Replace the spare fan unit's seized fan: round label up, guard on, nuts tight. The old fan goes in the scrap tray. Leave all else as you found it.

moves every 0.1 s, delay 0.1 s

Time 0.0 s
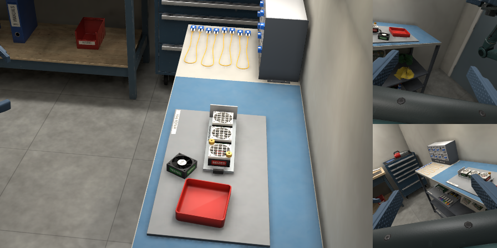C535 R403638477562507578578508438110e375700398 L368672564564508424424494435110e305737604

hold
B502501499
B509504497
B518508494
B528512490
B536515487
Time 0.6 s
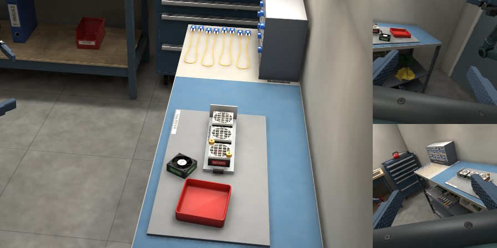C535 R407638479563507577577508437110e378700399 L373672566564508423423494436110e309737606

B544518484
B551520482
B557523479
B561525478
B565527477
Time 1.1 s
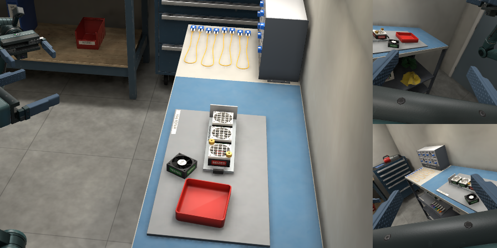C535 R430638485568507573573508432110e394700406 L401672574559508419419494441110e337737617

B566527477
B567527476
B566526476
B563526477
B561525478
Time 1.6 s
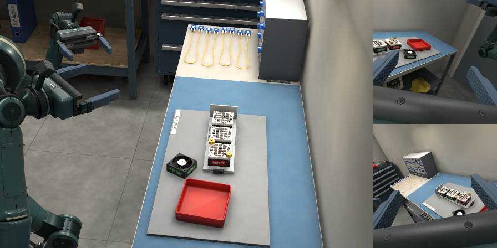C535 R461638491574507567567508426110e419700416 L440672583551508415415494448110e380737631

B556523479
B549520482
B543517484
B535514488
B526511491
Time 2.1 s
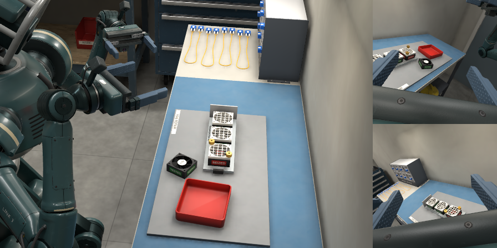C535 R486638494578507562562508422110e439700422 L471672587545508411411494454110e416737639

B517508494
B508504497
hold
hold
hold
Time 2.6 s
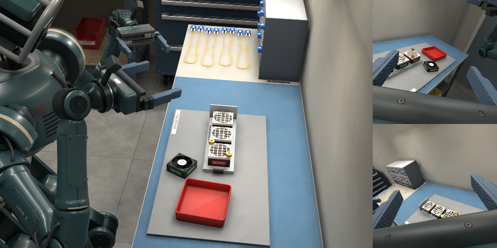C535 R491638494579507561560508421110e445700424 L478672587544508411411494455110e426737641

hold
L503502496503500500460
L507504491507500499460
L514507483514501498460
L520511477519502498460
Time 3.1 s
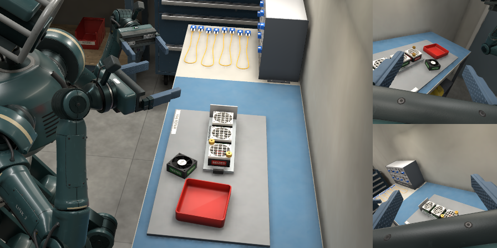C535 R491638494579507561560508421110e445700424 L480673585544513411411498455090e427736643

L524514471524504498460
L525515468526505498460
L525514470525505498460e537445517
L524514473523505499467e545460497
L524514473524506499500e554472478
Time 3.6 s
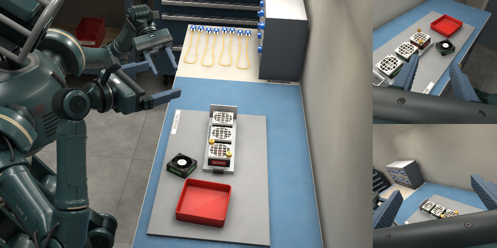C535 R491638494579507561560508421110e445700424 L492680570538548421408518466045e441712655

L525515471525508499500
L525514469526510500500
L525514468526511501500
L525514469525511502500
L524514470524512502500e535466455
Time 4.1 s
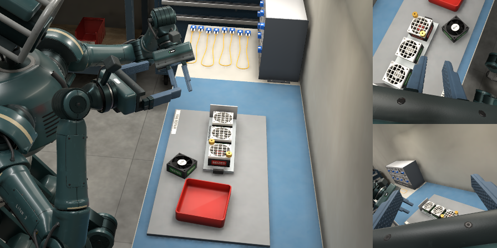C535 R491638494579507561560508421110e445700424 L505688555527579444404528493025e469698638

L524513470524513503500e528460459
L524512471523513504500e523456458
Re500501500 L523515472523514506500e518457454
L522519474522514506500e514461450
L518523477520514507500e508468452
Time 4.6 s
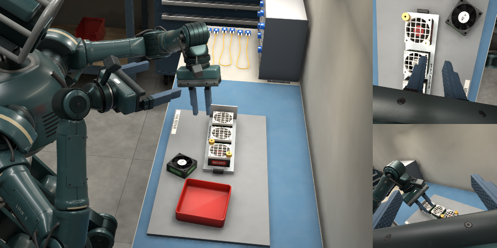C535 R491638494579507561560508421110e445700424 L518696540510597478405516526025e483678615

L516526481518513507500e504475454
L511523488512509505500e502487466
L505519494506504502500
L501512498
L500506499500500500500
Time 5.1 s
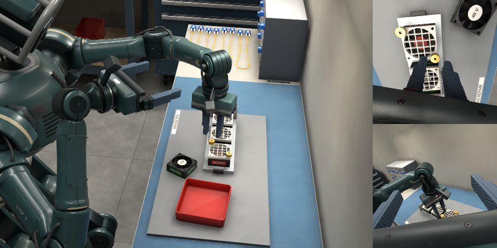C535 R491638494579507561560508421110e445700424 L523707534500600500409500542025e485668596

hold
hold
L500506501
L500513502
L500516502
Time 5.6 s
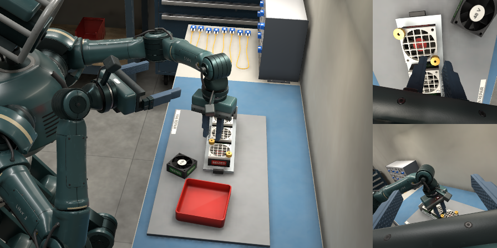C535 R491638494579507561560508421110e445700424 L523709534500600500409500542025e485670596

L500514501
L500509501
hold
L500500500
hold
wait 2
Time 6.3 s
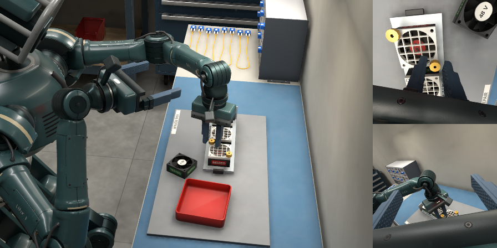C535 R491638494579507561560508421110e445700424 L523714534500600500409500542025e486673598

L500500500500498500474
L500500500500492500500
L500500500500474500500
L500500500500455500500
L500500500500445500500
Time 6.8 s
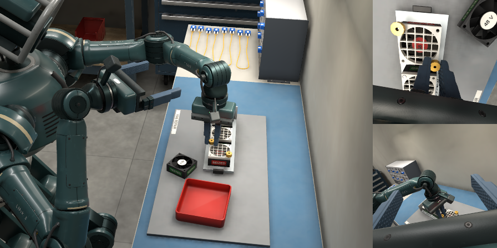C535 R491638494579507561560508421110e445700424 L523714534500600500402500519014e486673598

L500500500500443500500
L500500500500443500500
L501500500500444500500
L501500500500444500500
L501500500500444499500
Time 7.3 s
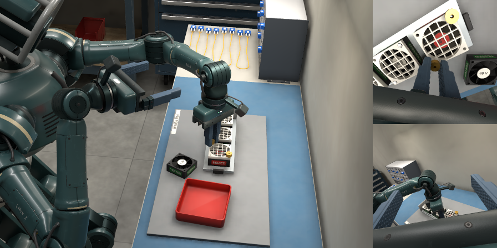C535 R491638494579507561560508421110e445700424 L523714534500600500432500427014e486673597

L500500500500444499500
L500500500500443500500
L500500500500443500500
L500500500500444500500
L500500500500443500500
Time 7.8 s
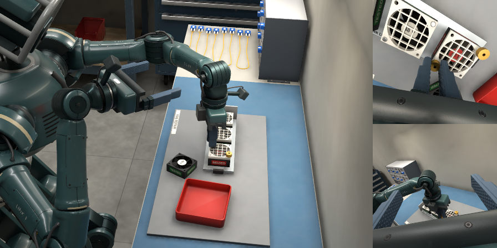C535 R491638494579507561560508421110e445700424 L523714534500600500525500403014e486673597

L500500500500443500500
L500500500500444500500
L500500500500444500500
L500500500500444500500
L500500500500445500500
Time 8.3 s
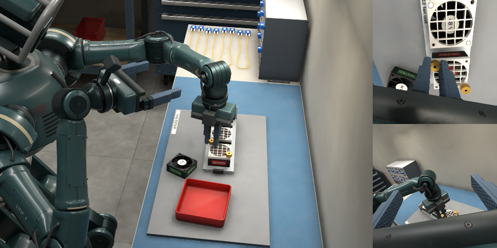C535 R491638494579507561560508421110e445700424 L523714534500600501595500469014e486672597

L500500500500457500500
L500500500500472500500
L500500500500486500500
hold
hold
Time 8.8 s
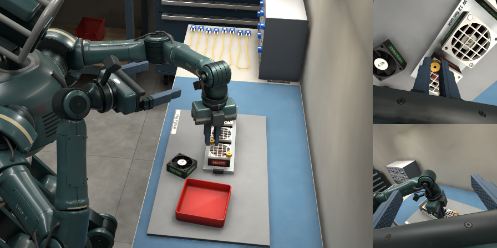C535 R491638494579507561560508421110e445700424 L523714534500600500597500524014e486673597

L500500500500506500510
L500500500500514500508
L500500500500531500500
L500500500500546500500
L500500500500554500500
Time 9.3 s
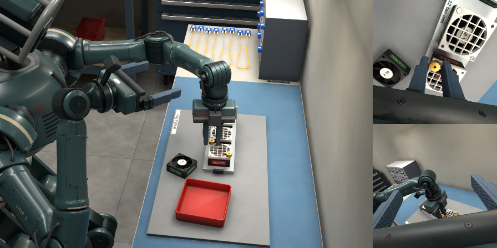C535 R491638494579507561560508421110e445700424 L523714534500600501600500494022e486672597

L500500500500556500500
L500500500500555500500
L500500500500556500500
L500500500500556500500
L500500500500555500500
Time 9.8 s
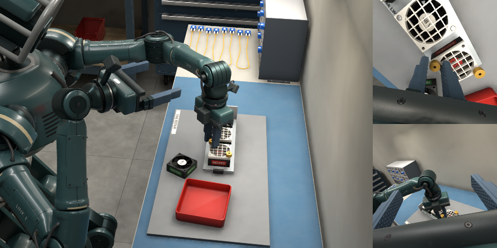C535 R491638494579507561560508421110e445700424 L523714534500600501550501413022e486672597

L500500500500556500500
L500500500500556500500
L500500500500556500500
L500500500500556500500
L500500500500556500500
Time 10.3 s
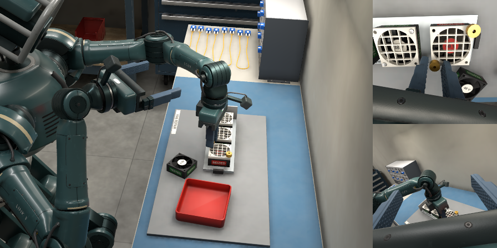C535 R491638494579507561560508421110e445700424 L523714534500600501454501411022e486672597

L500500500500555500500
L500500500500556500500
L500500500500556500500
L500500500500555500500
L500500500500556500500
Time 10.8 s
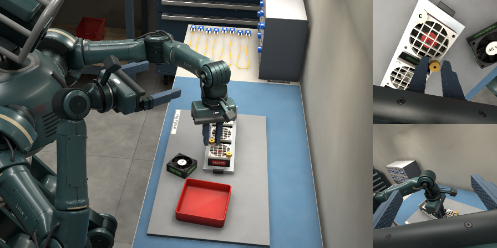C535 R491638494579507561560508421110e445700424 L523714534500600500400500491022e486672598

L500500500500556500500
L500500500500556500500
L500500500500556500500
L500500500500556501500
L500500500500556501500
